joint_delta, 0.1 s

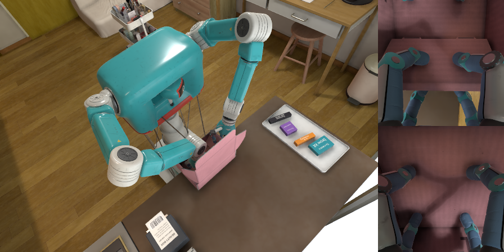R joints 100 36 -109 111 90 -55 50, 376 -95 775, 0 0 -100, 74 67 0, 83, tips 0 -48 123, 48 0 123, 0 49 123, -48 0 123. L joints 125 28 -136 117 127 -5 111, 369 50 812, 2 -38 -93, -73 -64 25, 45, tips 0 28 121, 28 0 121, 0 -30 122, -30 0 122. Torso joints 367. Base. Camera 741 -309 1739, -49 28 -82, 66 74 -14

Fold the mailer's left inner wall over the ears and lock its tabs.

R492491495491499501499501t500500500i507500500m500502500r505500501 L503476495490504496507498t500503501i499500500m500504500r504500499 B500500500
